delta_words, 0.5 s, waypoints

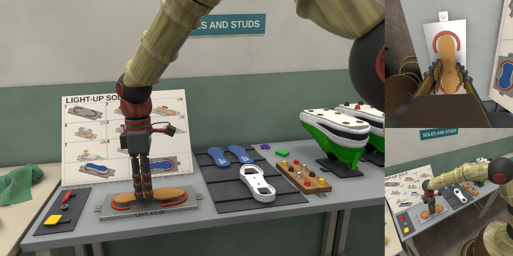R -142 360 606, 0 100 -1, -10 1 100, 38. Base. Camera 1202, -1 30 95, 100 4 0

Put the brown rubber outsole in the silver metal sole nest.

R right 1 down 10 tipaway 0 open 22 B500500500
